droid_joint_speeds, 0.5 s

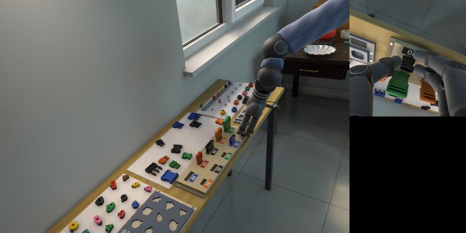R joints 45 71 -77 114 -47 -37 11, 629 -456 43, 36 -3 -93, -24 96 -12, 21, tips 0 -22 176, 15 19 177, -15 22 178. Torso joints 867. Base. Camera 304 387 691, 53 -66 -53, -83 -54 -16

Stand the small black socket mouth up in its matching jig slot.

[0.00, 0.00, 0.00, 0.00, -0.01, 0.00, 0.00, 0.88, 0.000, -0.004, 0.002, 0.000, 0.000, 0.000, 0.000, 0.006, 0.002, 0.000, 0.000, 0.000, 0.000]
